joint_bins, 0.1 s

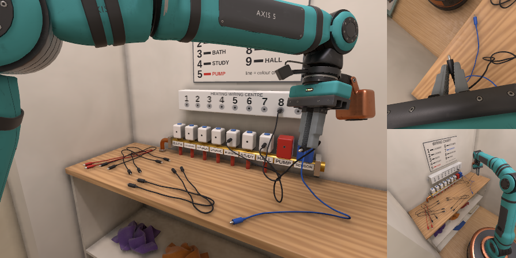R joints 42 17 78 -7 100 2, 569 -497 224, -27 8 -96, 69 71 -13, 12. Camera 80 -456 366, 88 41 -25, 42 -91 -2

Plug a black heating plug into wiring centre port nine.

130 132 121 142 132 161 1
